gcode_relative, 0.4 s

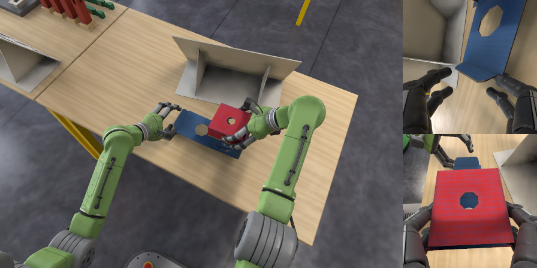R 655 -22 149, 1 60 -80, 100 -2 0, 98, tips 18 -58 148, 18 56 147, -18 56 147, -18 -57 147. L 640 206 59, 82 -21 -53, -57 -21 -79, 60, tips 18 38 146, 18 -38 147, -18 -37 146, -18 38 147. Base. Camera 254 -95 851, 42 20 -89, 45 -89 1

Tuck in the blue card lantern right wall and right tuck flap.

T1 G91 G1 X-0.4 Y-0.5 Z-27.7 A0.0 B0.0 C0.0 S83.0
T2 G91 G1 X0.6 Y-8.5 Z19.3 A0.0 B0.0 C0.0 S60.1
